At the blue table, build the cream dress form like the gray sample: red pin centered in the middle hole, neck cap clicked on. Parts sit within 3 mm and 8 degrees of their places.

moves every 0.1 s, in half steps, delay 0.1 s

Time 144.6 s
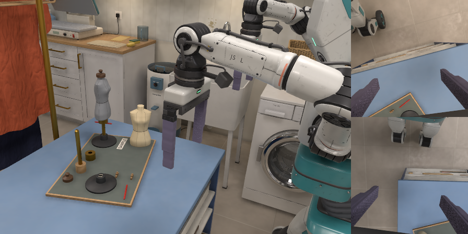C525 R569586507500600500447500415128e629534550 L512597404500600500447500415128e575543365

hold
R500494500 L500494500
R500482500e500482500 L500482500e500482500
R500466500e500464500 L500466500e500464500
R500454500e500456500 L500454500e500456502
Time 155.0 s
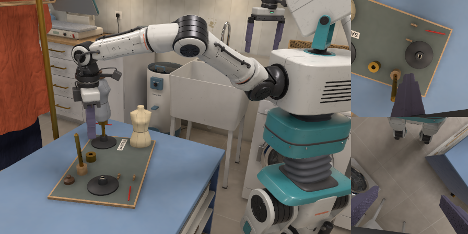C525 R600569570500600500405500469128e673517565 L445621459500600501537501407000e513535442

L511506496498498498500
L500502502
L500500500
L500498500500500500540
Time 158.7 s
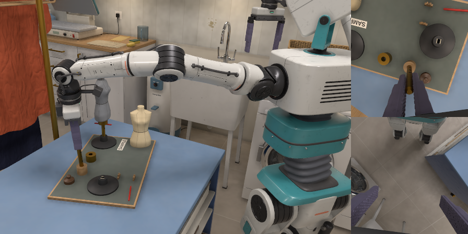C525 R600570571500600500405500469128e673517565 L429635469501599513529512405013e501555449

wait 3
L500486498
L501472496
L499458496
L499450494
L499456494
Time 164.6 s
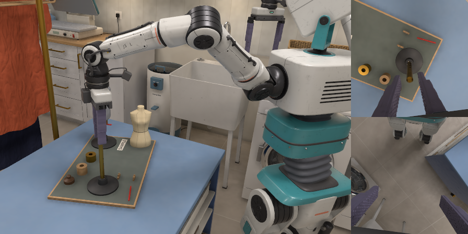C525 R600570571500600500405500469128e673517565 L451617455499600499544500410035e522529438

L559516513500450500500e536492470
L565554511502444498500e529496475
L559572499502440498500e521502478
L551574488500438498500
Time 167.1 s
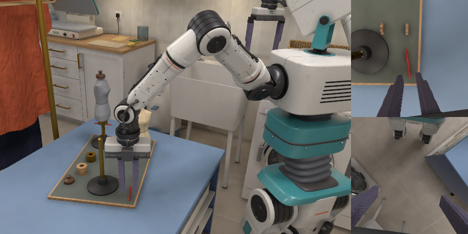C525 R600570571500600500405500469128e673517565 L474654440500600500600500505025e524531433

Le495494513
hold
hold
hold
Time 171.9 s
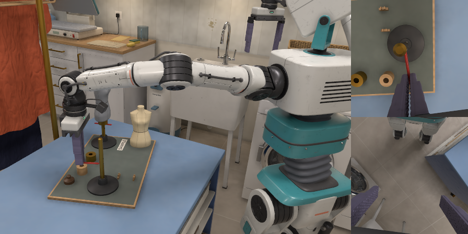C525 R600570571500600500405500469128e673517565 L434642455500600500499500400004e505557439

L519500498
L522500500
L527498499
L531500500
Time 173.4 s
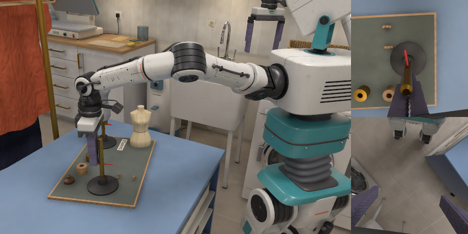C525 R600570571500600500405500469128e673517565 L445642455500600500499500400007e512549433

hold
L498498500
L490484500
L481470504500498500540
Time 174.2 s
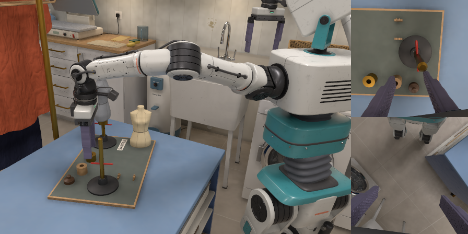C525 R600570571500600500405500469128e673517565 L440634462500600500509500400058e510549436

L474548605500460500500
L474548603502460500500
L479542588502466500500
L483538568502474502500
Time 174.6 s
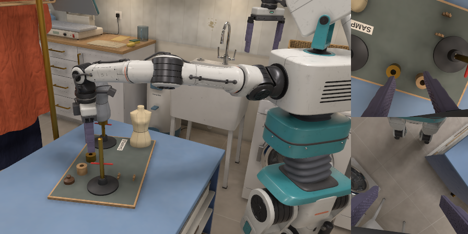C525 R600570571500600500405500469128e673517565 L434644484501600500537499407058e500561448

L488532542500484502500
L494524519
L499516506
L500508500
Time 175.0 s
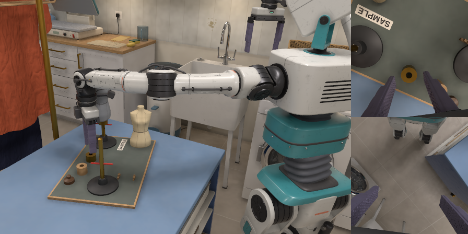C525 R600570571500600500405500469128e673517565 L433651492500600499547499412058e496572455

L498502500502500500500
hold
L500500500
hold
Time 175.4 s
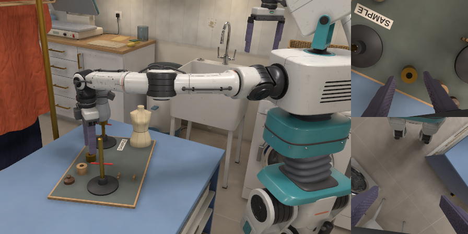C525 R600570571500600500405500469128e673517565 L432651492500600500547500412058e496572455

L500504500
L500520500
L500536500
L500542500
L500540500
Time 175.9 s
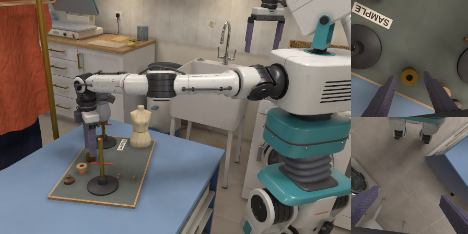C525 R600570571500600500405500469128e673517565 L432655492500600500547500411058e496573455

L500528502
L498514500
L500506500
hold
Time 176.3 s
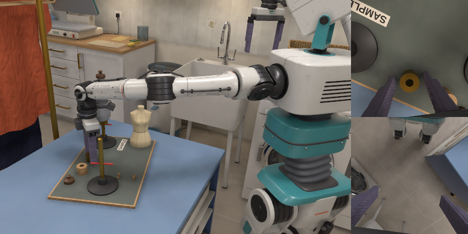C525 R600570571500600500405500469128e673517565 L432662492500600500547500412058e496576457

hold
L500500500498500500460
L500498500498500500460
L500500500500500500460
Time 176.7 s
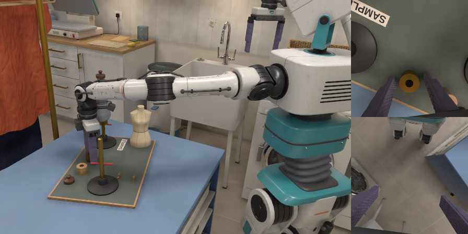C525 R600570571500600500405500469128e673517565 L432662492500600500547500411058e496576457

hold
L500500500500500502460
L500500500500500500490
L500500500500500500490
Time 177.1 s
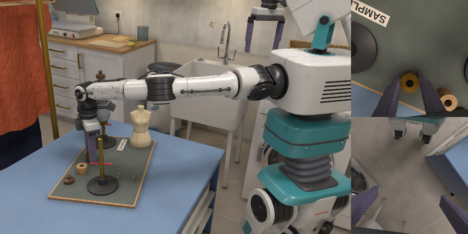C525 R600570571500600500405500469128e673517565 L432662492500600500547500411036e496576457

L500500500500500500490
hold
hold
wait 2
L503480494
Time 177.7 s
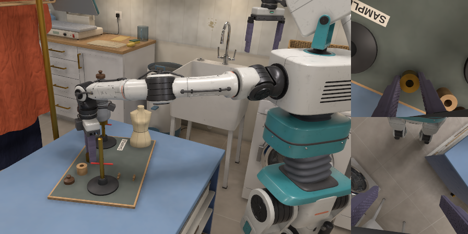C525 R600570571500600500405500469128e673517565 L432662492500600500547500411036e496576457

L507460483500498500500
L519444455500494500500
L534434431500490500500
L540422422500488500500
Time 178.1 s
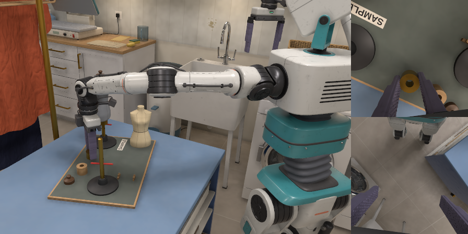C525 R600570571500600500405500469128e673517565 L434655487500600499548500412036e498567452

L538410428500488498500
L529398443500490498500
L521388457500492498500
L517384465500492498500
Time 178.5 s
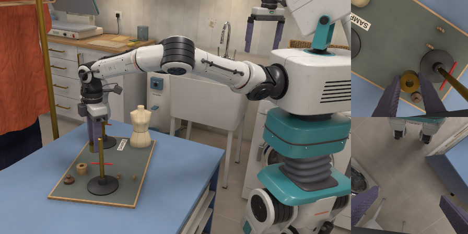C525 R600570571500600500405500469128e673517565 L442636472500600500556500417036e508546442

L517388465500492500500
L524420450500494500500
L531458437500496500500e545470470
L527488446
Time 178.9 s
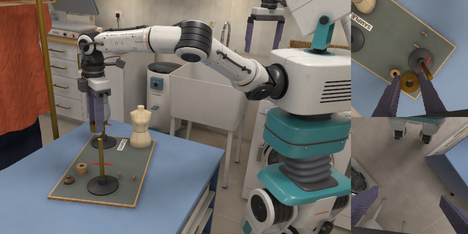C525 R600570571500600500405500469128e673517565 L447614463500600500560500420036e516536436

L517500467
L507506485
L501506496498498500500
hold
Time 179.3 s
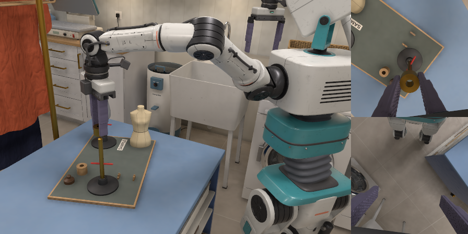C525 R600570571500600500405500469128e673517565 L451613455500600500561500421036e522534432

hold
hold
L502508500
L502516500
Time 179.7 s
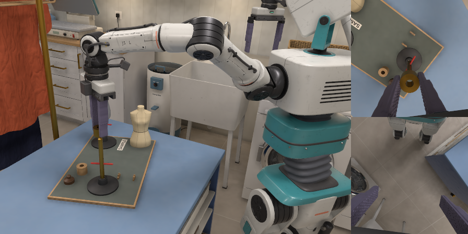C525 R600570571500600500405500469128e673517565 L451613455500600499562500421036e522534432

L500518500
L500518500
L500528500
L500538500
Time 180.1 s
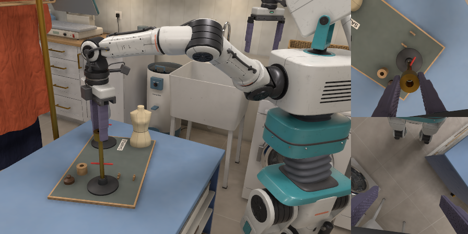C525 R600570571500600500405500469128e673517565 L451617455500600500562500421036e521535432

L500550502
L502558502
L502560502
L500556500500500500500
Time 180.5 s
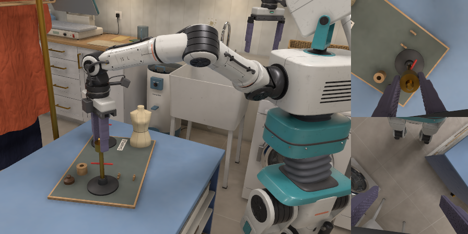C525 R600570571500600500405500469128e673517565 L451628455500600500561500421036e519539431

L500542500
L500526500
L502514500
L500506500
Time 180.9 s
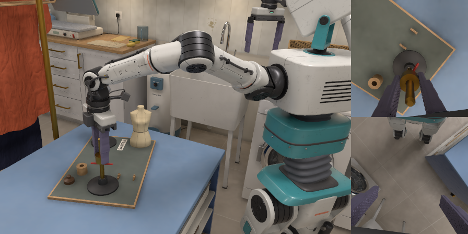C525 R600570571500600500405500469128e673517565 L451638455500600500562500421036e516542432

L500502500
hold
hold
hold
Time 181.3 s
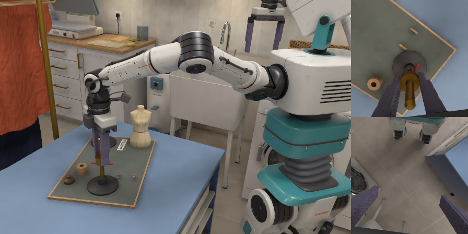C525 R600570571500600500405500469128e673517565 L451639455500600500562500421036e516543432

L500502500500500498510
L500502500500500498505
hold
hold
hold
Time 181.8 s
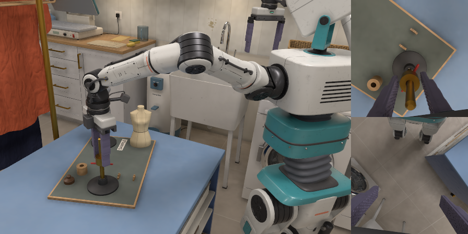C525 R600570571500600500405500469128e673517565 L451639455501600500561499421045e516543432

hold
L500498500500500500511
hold
L500500500
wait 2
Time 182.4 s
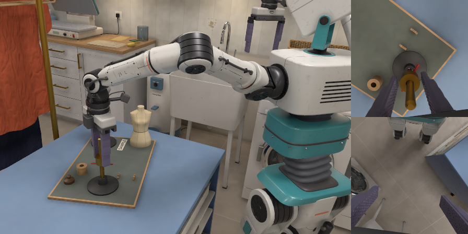C525 R600570571500600500405500469128e673517565 L451639455501600500561499421052e516543432

hold
L500490500
L500474500
L500450500
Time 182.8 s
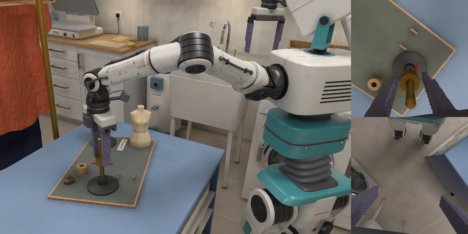C525 R600570571500600500405500469128e673517565 L451638455501600500561499421052e516543432

L500422500e518470501
L498404500e522464504
L496394499500500502500
L475426493497492504503
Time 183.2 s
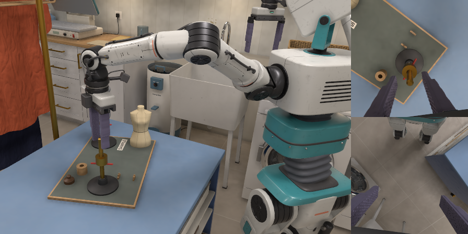C525 R600570571500600500405500469128e673517565 L451620455500600500562500421052e520537432

L441486480491480506500
L420540482486474510500
L415568498485472513500
L422578515487472514500
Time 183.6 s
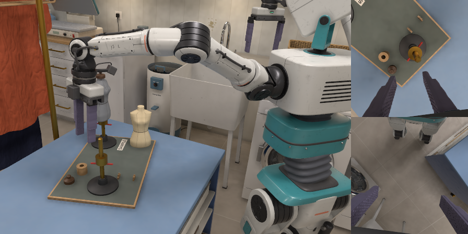C525 R600570571500600500405500469128e673517565 L438619452495600492573498431055e515538438

L433580530487476514500
L449582533489480512500
L467582524494486509500
L481578513497494506500
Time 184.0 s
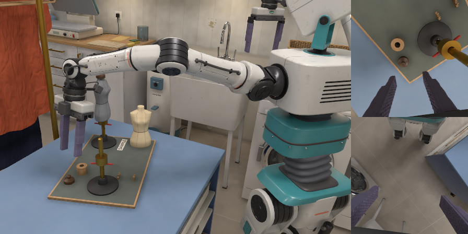C525 R600570571500600500405500469128e673517565 L425636458490598483584499445055e503550448

L491572504
L498558502500500502500
L500538502
L500520502
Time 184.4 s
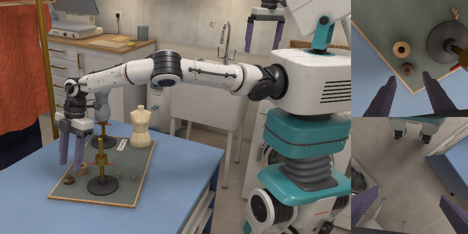C525 R600570571500600500405500469128e673517565 L423650459489598481584500446055e499559451

L500510500
L500504498
hold
L500500500
